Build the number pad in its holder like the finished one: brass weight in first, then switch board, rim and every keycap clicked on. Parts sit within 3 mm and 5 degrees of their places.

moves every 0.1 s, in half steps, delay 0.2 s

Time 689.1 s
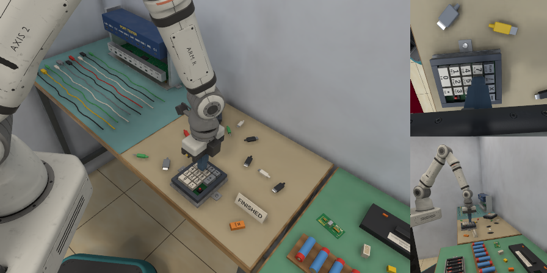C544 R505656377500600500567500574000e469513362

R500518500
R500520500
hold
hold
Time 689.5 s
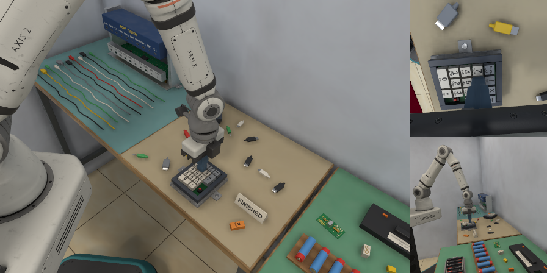C544 R505657377500600500567500574000e470514363

R500508500
R500498500500502500540
R504482496500502500540
R513466490500508500540
R536468471500528500540
R559478452500548500536
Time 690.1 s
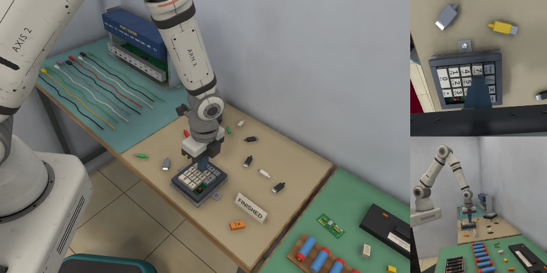C544 R506654376500600500568500573007e468512361

R568490438500562500500
R564498430500566500500
R548502417500552500500
R536506404500534500500
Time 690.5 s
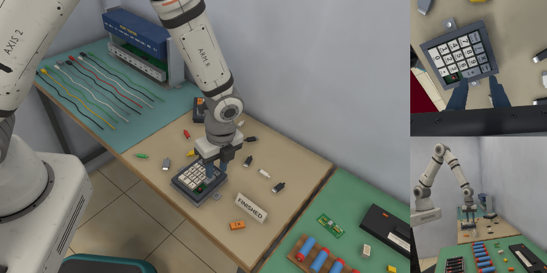C544 R518650365500600500590500543043e472513352

R527518404500516500500
R526532417
R521534441
R516526465499500499500
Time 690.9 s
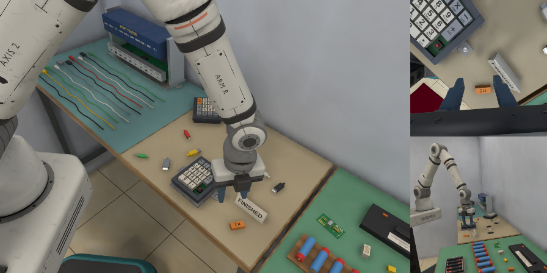C544 R526654344500600501597500522047e478517341

R507512485
hold
R500500500
hold
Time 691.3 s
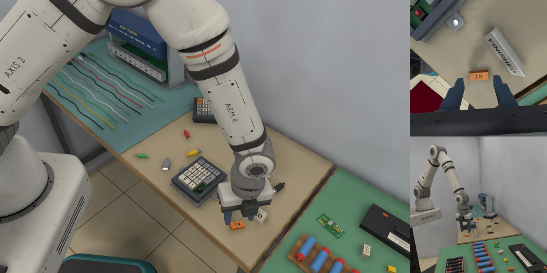C544 R528658339500600501597500522047e480519338

R500502500
R500514500
R500526500
R501528499
R503522500
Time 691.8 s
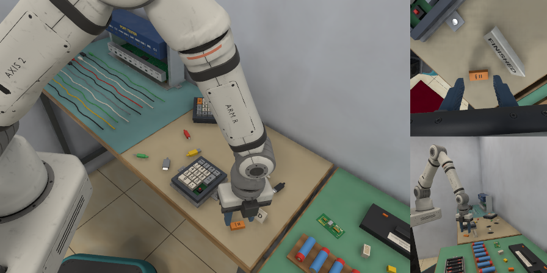C544 R528661339500600500597500522047e482521338

R500514500
R500506500
hold
R500500500500500500485
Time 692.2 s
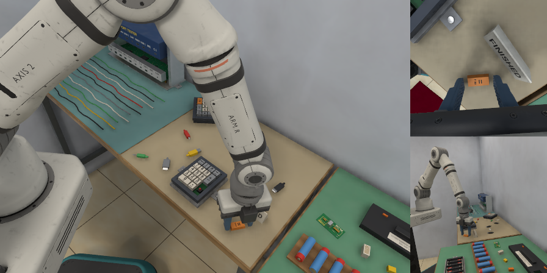C544 R528664339500600500597500522047e484524338

hold
hold
hold
hold
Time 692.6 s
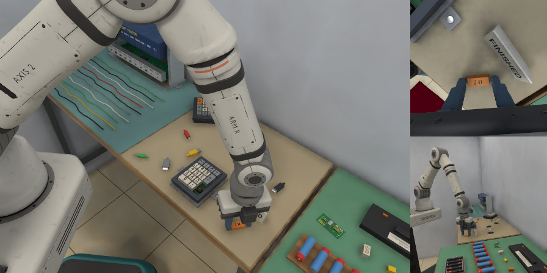C544 R528664339500600500597500522035e484524338

hold
R499476501500498500497
R496452504500494500500
R480436519500480500500
R463434536500464500500
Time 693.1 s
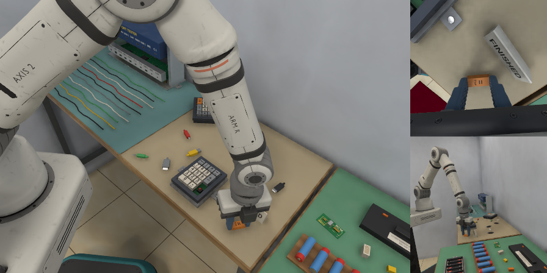C544 R528661339500600500597500524035e481520338

R445454553499454501500
R432480562500448500500
R428502567500448500500
R431514564500454500500
